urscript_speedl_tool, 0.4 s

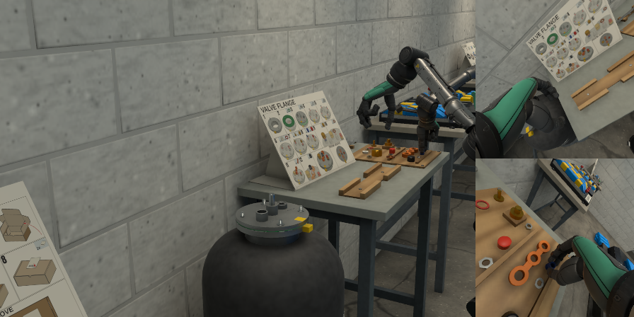R 702 541 2110, 1 100 0, 39 0 92, 9, tips 15 34 124, 24 58 126, 7 58 126, -10 40 63, -21 39 56. L 400 336 1611, 1 100 0, 81 -1 -59, 44, tips 15 -17 125, 24 -76 125, 6 -77 125, -10 -40 66, -22 -39 60. Base. Camera 567, -1 26 97, 100 3 0

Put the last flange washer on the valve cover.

speedl(in_tool([-0.003, 0.051, -0.029, 0.00, 0.00, 0.00]), a=5) # right
rq_move(255) # right
set_thumb([0.000, 0.000, 0.000]) # right
set_index([0.000, 0.000, 0.000]) # right
set_middle([0.000, 0.000, 0.000]) # right
set_ring([0.000, 0.001, -0.006]) # right
set_little([-0.001, 0.003, -0.003]) # right
speedl(in_tool([0.000, 0.000, 0.000, 0.00, 0.00, 0.00]), a=5) # left
rq_move(138) # left
set_thumb([0.000, 0.000, 0.000]) # left
set_index([0.000, 0.000, 0.000]) # left
set_middle([0.000, 0.000, 0.000]) # left
set_ring([0.000, 0.000, 0.000]) # left
set_little([0.000, 0.000, 0.000]) # left
set_base([0.000, 0.000, 0.000])
